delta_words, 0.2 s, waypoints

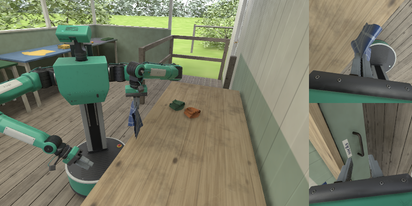R -324 720 641, 77 64 -3, -63 75 20, 38. L -84 459 819, 0 100 0, -99 0 -17, 3. Base. Camera 1493, 1 47 88, 100 -3 0

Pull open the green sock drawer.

R right 36 down 33 near 4 tipaway 1 ccw 2 L right 1 open 2 B500500500
